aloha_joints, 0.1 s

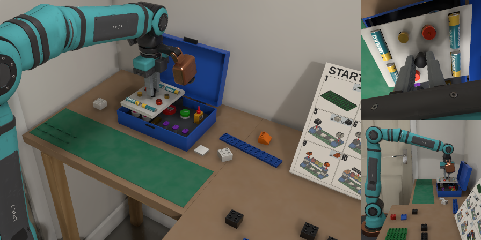R joints -5 2 105 0 73 96, 667 57 885, 0 0 -100, 100 -1 0, 19. Camera -195 -624 1582, 67 45 -59, 56 -83 0
[-0.094, 0.040, 1.834, -0.003, 1.267, 1.673, 0.17]

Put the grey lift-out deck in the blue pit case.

[-0.108, 0.048, 1.839, 0.006, 1.252, 1.648, 0.10]
